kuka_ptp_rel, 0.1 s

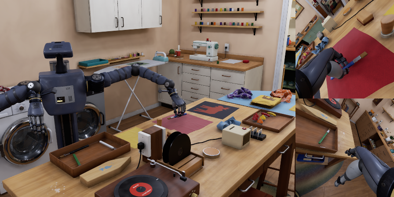R joints 80 45 -60 126 60 -103 69, 485 -153 152, 0 0 -100, 100 0 0, 96, tips 15 -12 123, 21 106 124, 4 106 125, -13 107 122, -28 104 102. L joints 64 111 -81 82 115 -41 -22, 335 722 40, 0 0 -100, -96 -27 0, 10, tips 14 -33 124, 20 -58 125, 4 -58 125, -13 -56 122, -28 -55 110. Torso joints 619. Base. Camera 1966 -92 734, -90 33 -30, 35 94 -2

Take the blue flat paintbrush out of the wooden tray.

L: GRIP(0.0)
